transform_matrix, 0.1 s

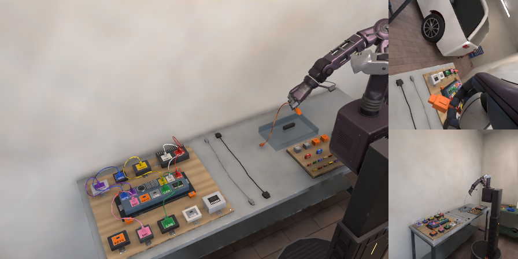R 331 76 369, 28 19 -94, -31 94 10, 0, tips 14 31 90, 16 44 91, 6 37 53, -8 36 47, -18 35 43. Base. Camera -565 943 1311, 69 -31 -65, -46 -89 -6
matrix: -0.908 -0.312 0.279 0.331 -0.266 0.945 0.191 0.076 -0.323 0.100 -0.941 0.369; gripper: 0.000; thumb: 0.014 0.031 0.090; index: 0.016 0.044 0.091; middle: 0.006 0.037 0.053; ring: -0.008 0.036 0.047; little: -0.018 0.035 0.043
base: 0.000 0.000 0.000

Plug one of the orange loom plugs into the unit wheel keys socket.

matrix: -0.841 -0.369 0.395 0.344 -0.297 0.926 0.233 0.075 -0.452 0.078 -0.889 0.425; thumb: 0.016 0.043 0.084; index: 0.018 0.034 0.085; middle: 0.006 0.037 0.054
